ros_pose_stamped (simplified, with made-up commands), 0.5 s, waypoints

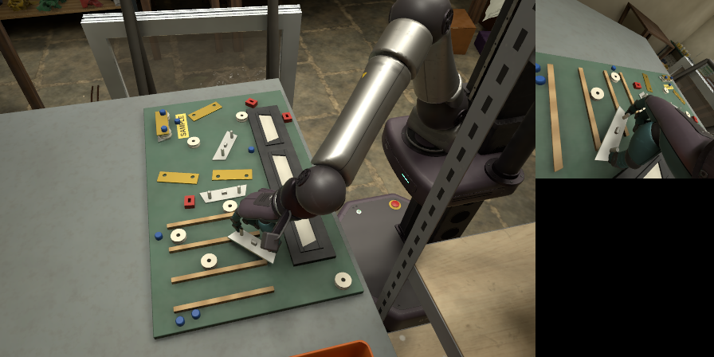R 572 229 55, 0 0 -100, 69 -72 0, 47, tips 15 4 124, 15 90 125, 6 44 68, -10 40 60, -21 39 55. Base. Camera 655 669 737, -15 -65 -75, -97 23 1
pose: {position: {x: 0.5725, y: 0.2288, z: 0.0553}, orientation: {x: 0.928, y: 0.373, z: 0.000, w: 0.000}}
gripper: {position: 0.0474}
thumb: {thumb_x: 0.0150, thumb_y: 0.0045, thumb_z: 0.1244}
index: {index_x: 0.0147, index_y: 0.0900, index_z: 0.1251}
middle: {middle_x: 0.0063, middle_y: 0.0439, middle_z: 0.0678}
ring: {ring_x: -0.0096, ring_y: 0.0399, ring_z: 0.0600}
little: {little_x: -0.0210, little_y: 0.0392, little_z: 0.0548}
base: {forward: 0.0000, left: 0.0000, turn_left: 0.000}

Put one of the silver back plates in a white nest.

pose: {position: {x: 0.5193, y: 0.2206, z: 0.0553}, orientation: {x: 0.976, y: 0.218, z: 0.000, w: 0.000}}
gripper: {position: 0.0329}
thumb: {thumb_x: 0.0154, thumb_y: 0.0128, thumb_z: 0.1251}
index: {index_x: 0.0151, index_y: 0.0808, index_z: 0.1253}
middle: {middle_x: 0.0065, middle_y: 0.0439, middle_z: 0.0634}
ring: {ring_x: -0.0096, ring_y: 0.0409, ring_z: 0.0570}
little: {little_x: -0.0212, little_y: 0.0404, little_z: 0.0517}
base: {forward: 0.0004, left: -0.0008, turn_left: 0.000}
